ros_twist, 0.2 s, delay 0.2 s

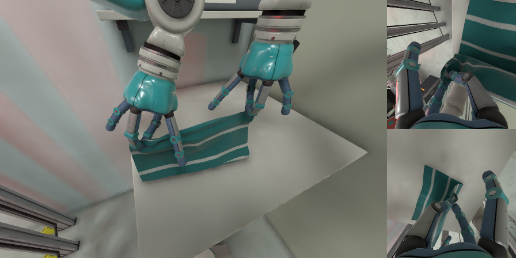R 386 -156 139, 0 0 -100, -98 20 0, 0, tips 0 -4 124, 75 0 122, 0 9 123, -83 0 119. L 334 71 113, -26 36 -89, 84 -38 -40, 0, tips 0 3 122, 75 0 122, 0 -8 122, -85 0 118. Base. Head -6 42. Camera 160 -8 297, 74 -8 -67, -10 -99 0

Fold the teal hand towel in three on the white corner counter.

right_twist: {linear: {x: 0.019, y: 0.002, z: -0.028}, angular: {x: 0.00, y: 0.00, z: 0.00}}
right_gripper: {position: 0.000}
right_thumb: {thumb_x: 0.000, thumb_y: 0.000, thumb_z: 0.000}
right_index: {index_x: 0.000, index_y: 0.000, index_z: 0.000}
right_middle: {middle_x: 0.000, middle_y: 0.000, middle_z: 0.000}
right_ring: {ring_x: 0.000, ring_y: 0.000, ring_z: 0.000}
left_twist: {linear: {x: 0.026, y: 0.003, z: -0.018}, angular: {x: -0.07, y: 0.04, z: -0.05}}
left_gripper: {position: 0.000}
left_thumb: {thumb_x: 0.000, thumb_y: 0.000, thumb_z: 0.000}
left_index: {index_x: 0.000, index_y: 0.000, index_z: 0.000}
left_middle: {middle_x: 0.000, middle_y: 0.000, middle_z: 0.000}
left_ring: {ring_x: 0.000, ring_y: 0.000, ring_z: 0.000}
cmd_vel: {linear: {x: 0.000, y: 0.000}, angular: {z: 0.00}}
head: {pan: 0.00, tilt: 0.00}
